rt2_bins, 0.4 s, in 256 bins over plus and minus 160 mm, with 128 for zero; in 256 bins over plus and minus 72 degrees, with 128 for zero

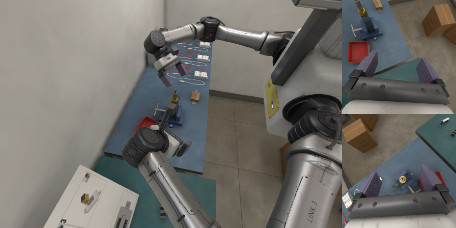R 487 9 292, -68 30 -67, 40 92 0, 94. L 411 294 280, -31 -68 -67, -91 41 0, 94. Base. Camera 361 558 735, 16 -61 -78, -96 -29 3

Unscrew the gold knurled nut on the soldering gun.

0 124 127 92 128 128 128 103 128 128 128 128 128 128 0 128 128 128
